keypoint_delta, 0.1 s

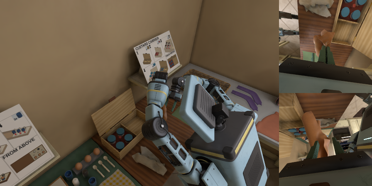R 206 885 868, -36 62 -70, 89 0 -45, 44. L 121 784 811, 0 100 1, -72 -1 69, 2. Base. Camera 1141, 0 65 76, 100 0 0

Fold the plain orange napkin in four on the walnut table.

R500500500504500498496500502 L500500500497500503504500497 B500500500
